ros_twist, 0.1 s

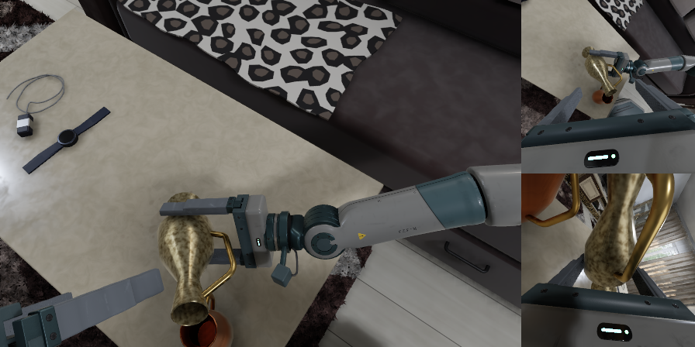R 566 353 597, 21 96 -17, 51 4 86, 100. L 435 393 808, 35 -47 -81, -5 -88 48, 128. Camera 349 226 1206, 45 -6 -89, -17 -99 -2

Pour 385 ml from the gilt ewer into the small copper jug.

right_twist: {linear: {x: 0.004, y: 0.002, z: 0.016}, angular: {x: -0.02, y: -0.19, z: 0.00}}
right_gripper: {position: 0.090}
left_twist: {linear: {x: 0.000, y: 0.000, z: 0.000}, angular: {x: 0.00, y: 0.00, z: 0.00}}
left_gripper: {position: 0.128}
